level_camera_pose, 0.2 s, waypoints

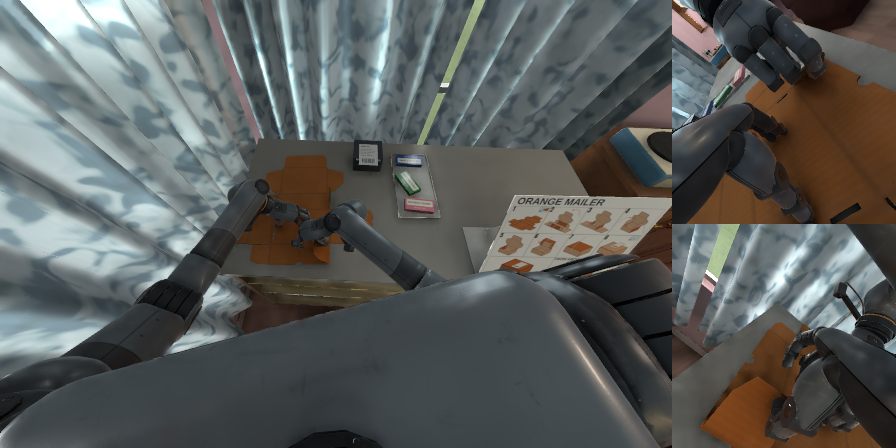R -88 706 298, -15 99 -1, -99 -15 -2, 24, tips 18 18 108, 27 75 109, 6 44 76, -13 40 67. L -162 733 388, 3 100 9, -100 3 -1, 93, tips 16 9 123, 28 -99 126, 6 -101 124, -18 -102 121. Base. Head -14 62. Camera 1529, 0 88 47, 100 0 0
R478677325485599499401485498024t500500500i500500500m500500500r500500500 L460683347503600509400503499093t500500500i500500500m500500500r500500500 B500500500 E500500

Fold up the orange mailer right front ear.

R475681325482598499402482498024t500501500m500501500 L459687347503600508400503499078t500491502i500501500m500502500
